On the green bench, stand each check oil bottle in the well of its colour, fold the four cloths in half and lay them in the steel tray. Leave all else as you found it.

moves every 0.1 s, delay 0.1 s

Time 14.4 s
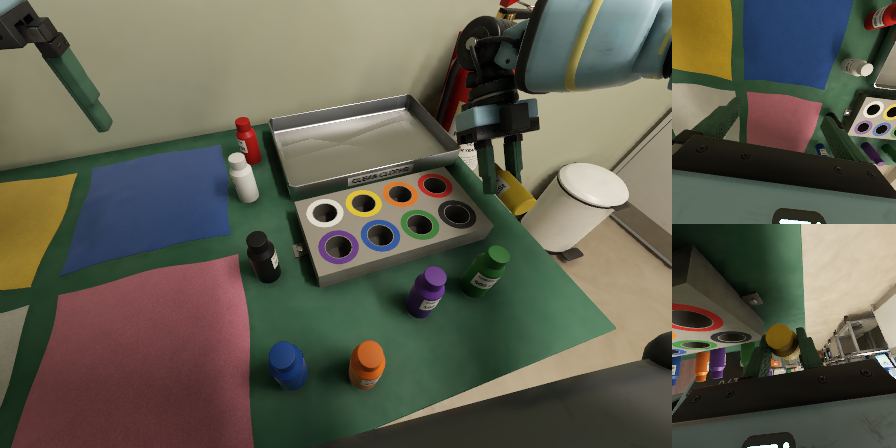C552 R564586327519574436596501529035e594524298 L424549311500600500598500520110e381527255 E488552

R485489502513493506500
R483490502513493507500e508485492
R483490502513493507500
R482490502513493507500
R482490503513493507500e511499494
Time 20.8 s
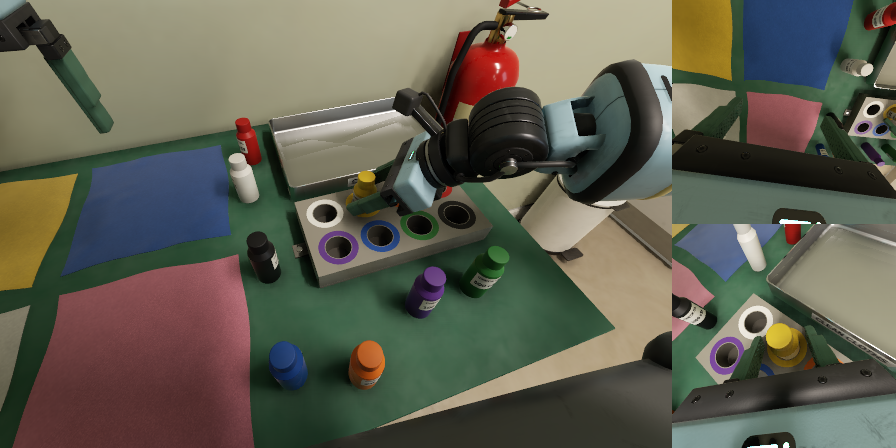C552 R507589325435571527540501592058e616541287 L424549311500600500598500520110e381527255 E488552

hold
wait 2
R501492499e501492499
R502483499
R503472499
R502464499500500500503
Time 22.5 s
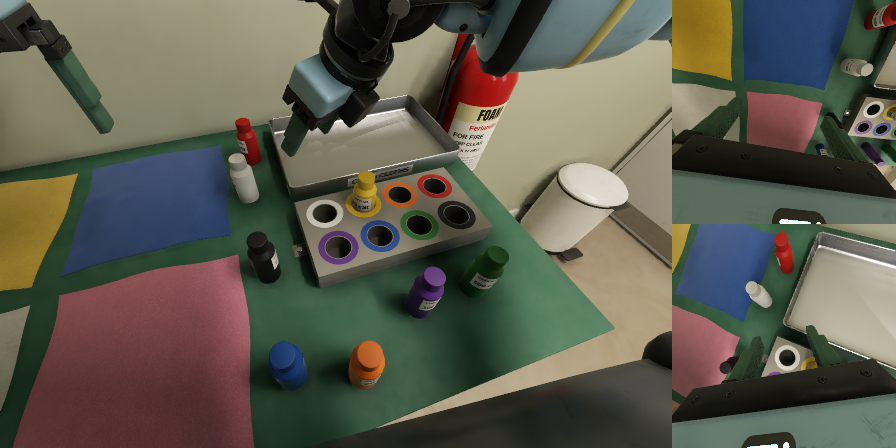C552 R482566332465590526568505573061e580518301 L424549311500600500598500520110e381527255 E488552

R466501509492512490500
R465501508492511490500e438492499
R465500508492511490500
R467501508493511491500
R472508507494510493500
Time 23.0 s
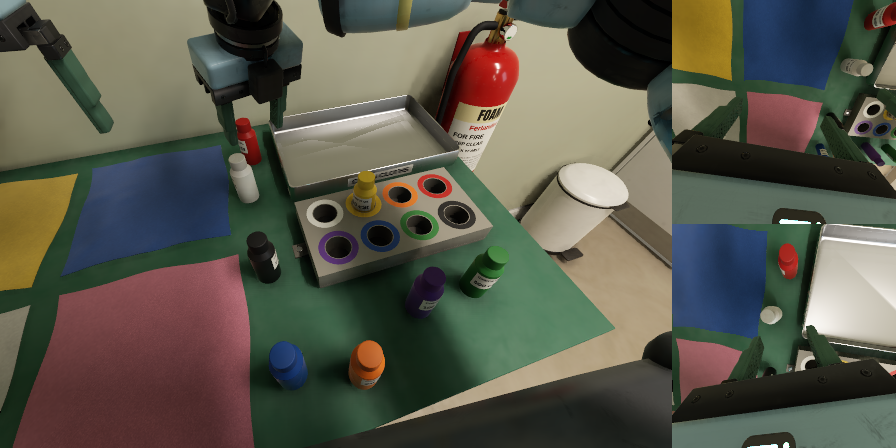C552 R465567336485597517581502558061e546516300 L424549311500600500598500520110e381527255 E488552

R480515507496507495500
R488519505
R494518503500501499500
R498513502
R499507501
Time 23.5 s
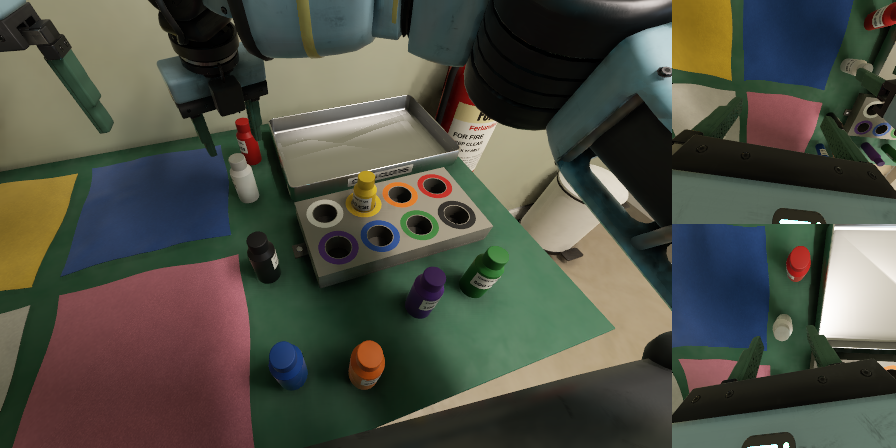C552 R459575338491599514585500553061e534522299 L424549311500600500598500520110e381527255 E488552

R500503501
hold
hold
hold
R498506500
R497513500
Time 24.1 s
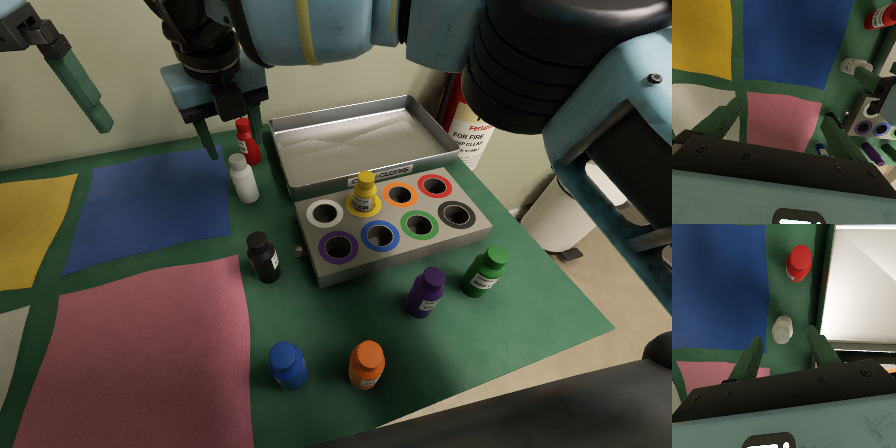C552 R459576339491599515585500553061e534523299 L424549311500600500598500520110e381527255 E488552

R497519500
R498522500
R499524500
R500522500
R500519500
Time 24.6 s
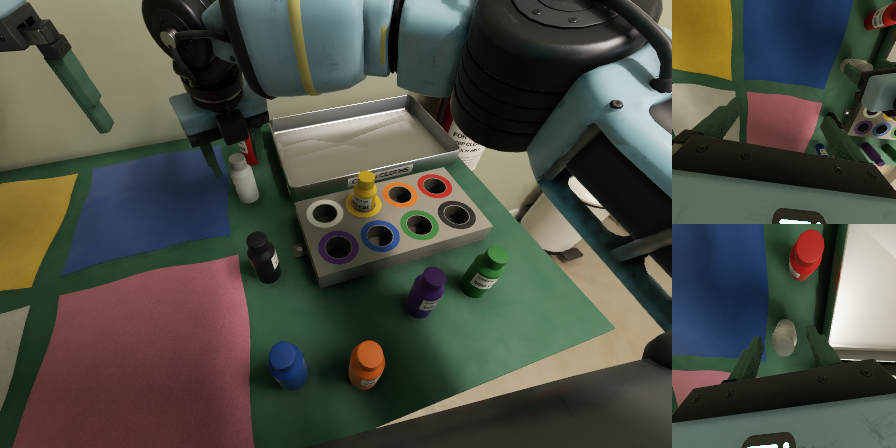C552 R457587338491599514585500553061e533529300 L424549311500600500598500520110e381527255 E488552

R500516501
R500510500
R500504500
R500501500
hold
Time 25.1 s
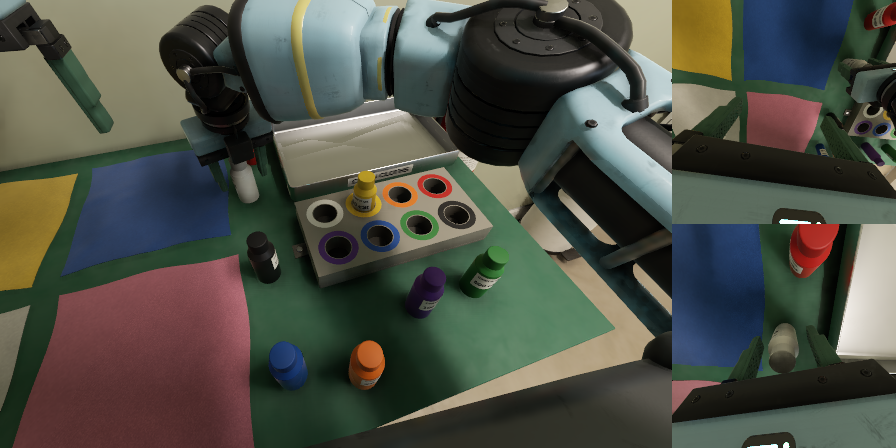C552 R457593339491599514585500553061e533531301 L424549311500600500598500520110e381527255 E488552

hold
hold
R500499500500500500463
hold
R500500500
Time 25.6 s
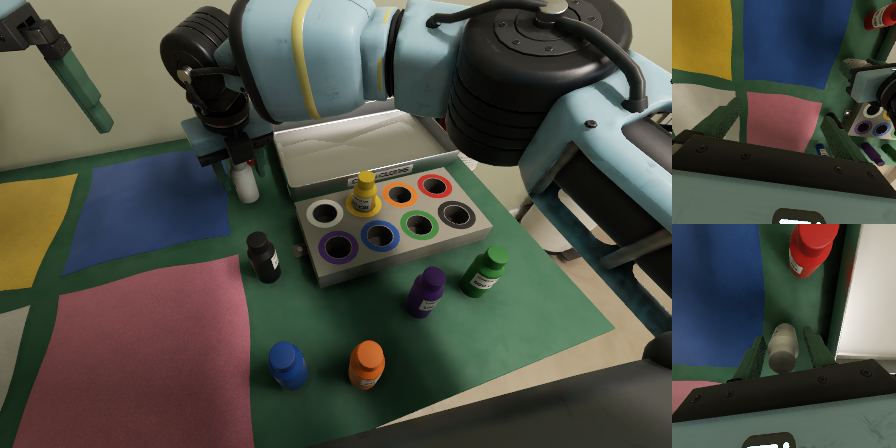C552 R457593339491599514585500553038e534531301 L424549311500600500598500520110e381527255 E488552

hold
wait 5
R500493500
R500485500
R500475500
R502470499
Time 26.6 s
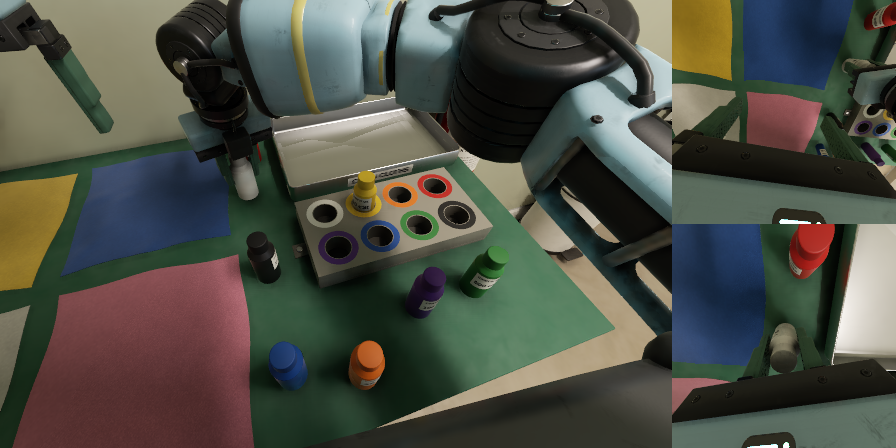C552 R457587339491599514585500553035e534528300 L424549311500600500598500520110e381527255 E488552

R508468496500501500500
R517472491500502500500e521476501
R527483486500503500500e533478504
R534494483500504500500
R536500481499504500500
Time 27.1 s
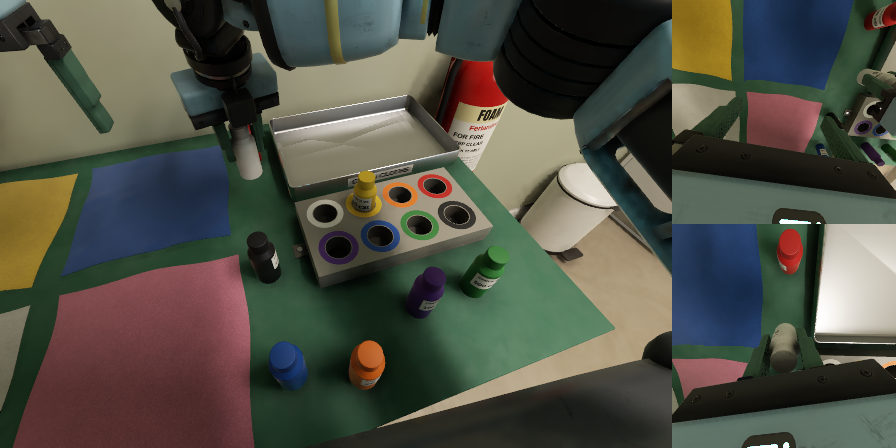C552 R466576334492598516587500550035e547518301 L424549311500600500598500520110e381527255 E488552

R537500481499504500500
R538500481500504499500
R537500481500505499500
R533502483499504500500
R528505486499503500500
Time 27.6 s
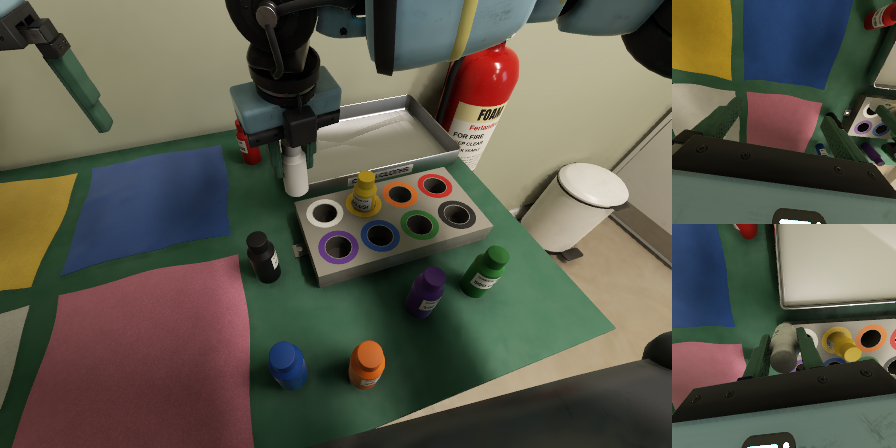C552 R488576323493598516591500542035e568514301 L424549311500600500598500520110e381527255 E488552

R518510491
R508513496500501499500
R502511499
R500506500
R500503500
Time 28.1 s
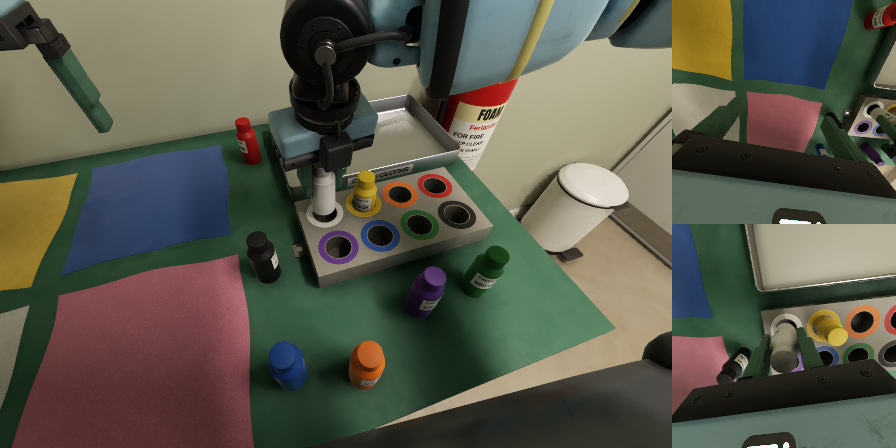C552 R493580320494599516591499541035e573516301 L424549311500600500598500520110e381527255 E488552

hold
hold
hold
R500505501e501500500
R501508501e501500500
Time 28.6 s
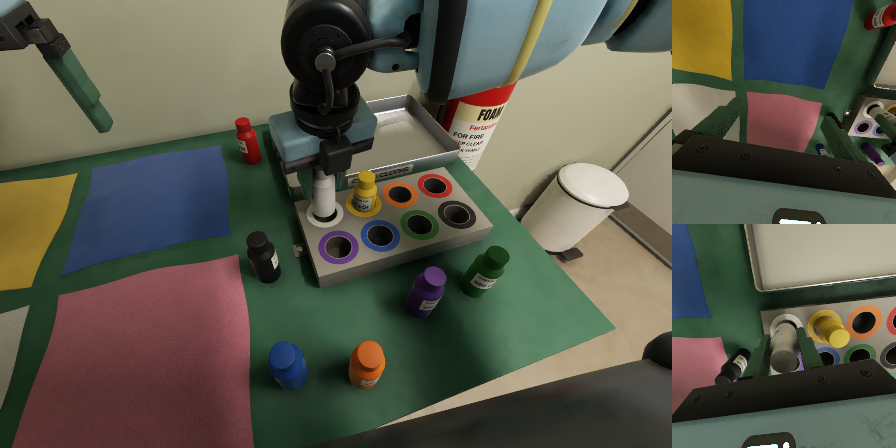C552 R493582321494599516591500541035e573516302 L424549311500600500598500520110e381527255 E488552

R501507500
hold
hold
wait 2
R501502501
R501505501
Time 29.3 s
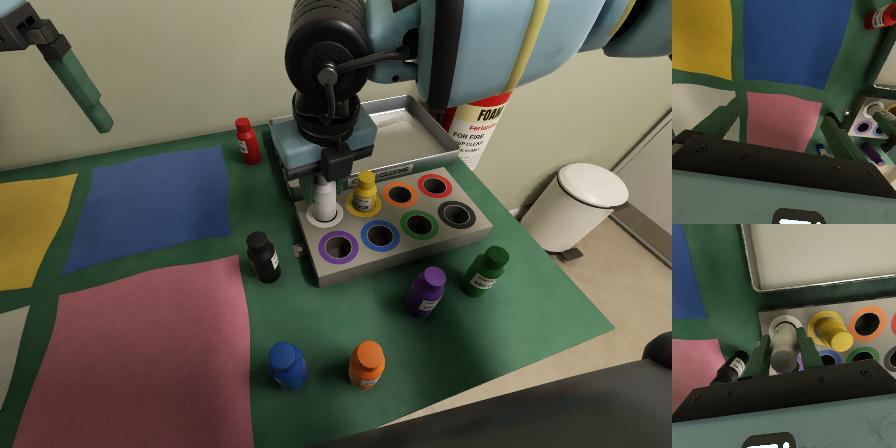C552 R493584321494599516591499541035e573517302 L424549311500600500598500520110e381527255 E488552

R500506500
R500506500
R500508500
R500510500
R500511500
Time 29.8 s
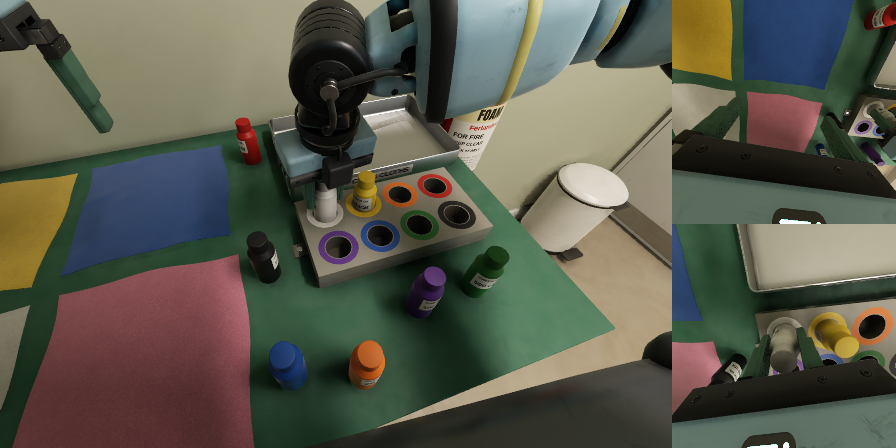C552 R493588321493599516591500541035e572519302 L424549311500600500598500520110e381527255 E488552

R500510500
R500506500
R500502500
hold
R500500500
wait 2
R500500500500500500515
